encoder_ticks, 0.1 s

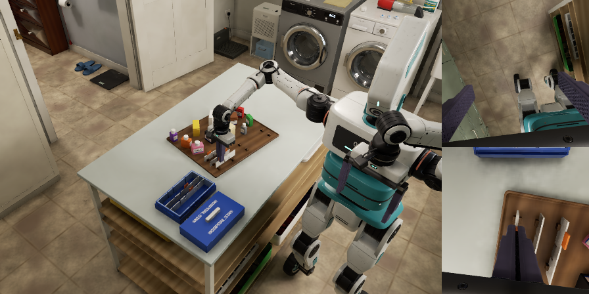R joints 82 104 -98 108 -94 74 2, 283 -546 74, 0 0 -100, 4 -100 0, 2. L joints 154 22 -126 79 -34 100 -138, 412 156 483, 0 0 -100, 0 -100 0, 128. Torso joints 388. Base. Camera 1147 376 1259, -51 -55 -66, -74 68 1
2978,3231,928,3277,984,2885,2070,2,3803,2302,613,2946,1659,3190,481,128,388,0,0,2048

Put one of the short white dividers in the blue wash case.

2991,3203,989,3269,1004,2961,1958,0,3802,2301,613,2945,1659,3190,480,128,388,0,0,2048
